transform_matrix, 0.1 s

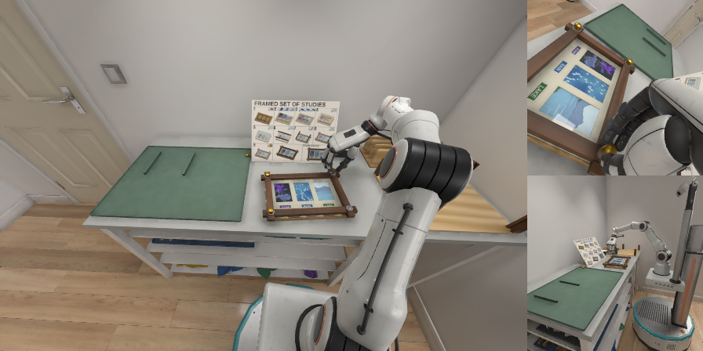R 633 -62 79, -1 -1 -100, -10 100 -1, 11, tips 21 50 176, 34 82 178, 9 83 177, -15 61 79, -31 60 72. Base. Camera 22 168 609, 70 10 -71, 15 -99 0
matrix: -0.995 -0.098 -0.014 0.633 -0.098 0.995 -0.007 -0.062 0.015 -0.006 -1.000 0.079; gripper: 0.011; thumb: 0.021 0.050 0.176; index: 0.034 0.082 0.178; middle: 0.009 0.083 0.177; ring: -0.015 0.061 0.079; little: -0.031 0.060 0.072
base: 0.000 0.000 0.000

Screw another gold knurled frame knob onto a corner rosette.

matrix: -0.995 -0.098 -0.014 0.634 -0.098 0.995 -0.007 -0.062 0.015 -0.005 -1.000 0.076; gripper: 0.000; thumb: 0.022 0.067 0.171; index: 0.032 0.074 0.176; middle: 0.008 0.076 0.174; ring: -0.015 0.062 0.079
